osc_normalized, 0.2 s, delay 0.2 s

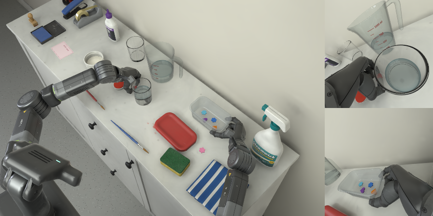R 710 -23 882, 0 85 -53, 100 0 0, 49, tips 16 2 124, 16 87 125, 6 45 63, -10 43 56, -22 42 50. L 599 371 864, 4 -12 -99, -94 -34 1, 7, tips 18 -31 106, 18 -61 108, 6 -44 69, -10 -40 61, -21 -39 55. Camera 140 -426 1966, 35 47 -81, 74 -67 -7

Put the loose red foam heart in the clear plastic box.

[0.000, 0.000, 0.000, 0.000, 0.000, 0.000, 0.30, 0.000, 0.000, 0.000, 0.000, 0.000, 0.000, 0.000, 0.000, 0.000, 0.000, 0.000, 0.000, 0.000, 0.000, 0.000, -0.003, 0.017, 0.085, 0.000, 0.000, 0.000, 0.91, 0.000, 0.000, 0.000, 0.000, 0.000, 0.000, 0.000, 0.000, 0.000, 0.000, 0.000, 0.000, 0.000, 0.000, 0.000]
